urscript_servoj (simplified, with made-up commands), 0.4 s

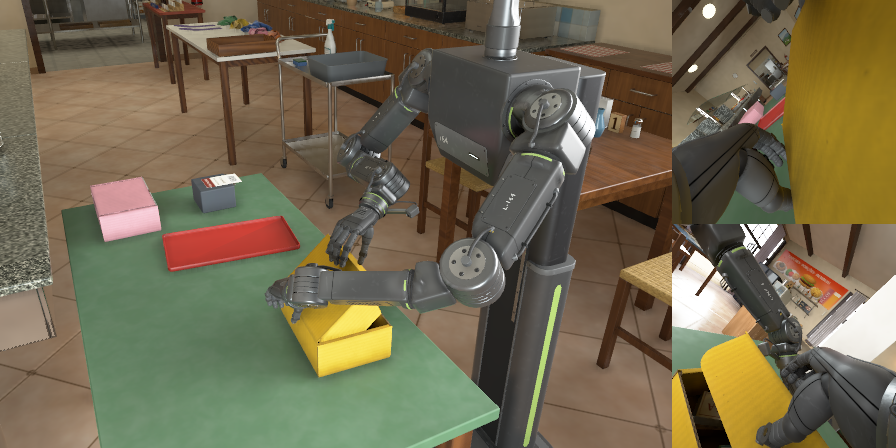R joints 25 35 -74 133 -15 -66 58, 378 13 176, 35 21 -91, 79 46 41, 63, tips 13 1 104, 18 76 105, 3 76 105, -10 76 103, -23 78 91. L joints 46 23 -69 70 -80 44 114, 510 -10 69, 2 -26 -96, -11 96 -26, 35, tips 11 -16 104, 18 -63 105, 3 -63 105, -11 -64 102, -23 -66 92. Torso joints 813. Base. Camera 790 956 796, -33 -82 -46, -93 37 0
right: servoj([0.4406, 0.6094, -1.2847, 2.3207, -0.2605, -1.1564, 1.0139])
right: rq_move(56)
right: set_thumb([0.013, 0.001, 0.104])
right: set_index([0.018, 0.076, 0.105])
right: set_middle([0.003, 0.076, 0.105])
right: set_ring([-0.010, 0.076, 0.103])
right: set_little([-0.023, 0.078, 0.091])
left: servoj([0.8021, 0.4082, -1.2118, 1.2256, -1.3982, 0.7596, 1.9938])
left: rq_move(145)
left: set_thumb([0.011, -0.016, 0.104])
left: set_index([0.018, -0.063, 0.105])
left: set_middle([0.003, -0.063, 0.105])
left: set_ring([-0.011, -0.064, 0.102])
left: set_little([-0.023, -0.066, 0.092])
set_torso([0.813])
set_base([0.000, 0.000, 0.0000])

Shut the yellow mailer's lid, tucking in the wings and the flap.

right: servoj([0.4020, 0.6128, -1.3150, 2.1967, -0.3505, -1.0318, 1.0834])
right: rq_move(63)
right: set_thumb([0.012, 0.004, 0.105])
right: set_index([0.018, 0.075, 0.105])
right: set_little([-0.024, 0.079, 0.090])
left: servoj([0.8025, 0.4110, -1.2119, 1.2313, -1.3998, 0.7573, 1.9988])
left: rq_move(142)
left: set_thumb([0.014, -0.015, 0.104])
left: set_ring([-0.011, -0.063, 0.102])
set_torso([0.812])
set_base([0.000, 0.000, 0.0002])
